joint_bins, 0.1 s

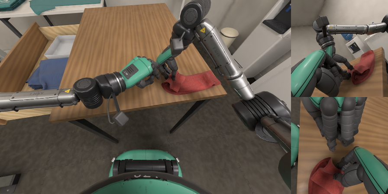R joints 61 26 -38 109 -121 114 173, 463 -100 862, -19 -38 -90, 40 81 -43, 4, tips 14 32 125, 21 51 126, 2 52 126, -13 49 122, -27 49 109. L joints 82 60 -91 140 -14 -27 85, 424 -42 909, 41 -58 -70, -42 57 -71, 0, tips 21 -44 81, 17 -48 125, 6 -44 74, -10 -40 66, -22 -39 60. Torso joints 162. Base. Head 0 46. Camera 176 0 1186, 51 0 -86, 0 -100 0

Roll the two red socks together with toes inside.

126 130 132 131 130 125 127 0 128 128 128 128 128 128 128 128 128 128 128 128 128 128 128 128 128 128 128 128 128 128 0 128 128 128 128 128 128 128 128 128 128 128 128 128 128 128 128 128 128 128 128 128
